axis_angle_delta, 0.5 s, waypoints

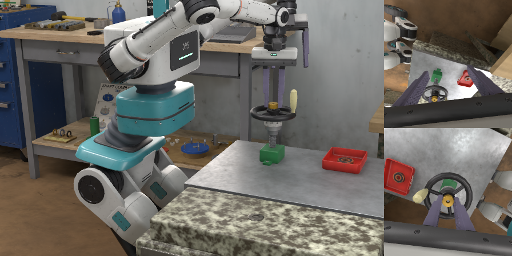R 426 18 181, 0 0 -100, -98 -20 0, 29. L 408 263 250, 16 -31 -94, 89 45 0, 100. Base. Camera 901 -1628 648, -39 87 -30, 91 41 -2

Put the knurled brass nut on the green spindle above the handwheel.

right position: 0.0 -0.1 -0.2; rotation: -0.74 0.15 0.66 0.7; gripper: 4.4
left position: 0.0 0.0 0.0
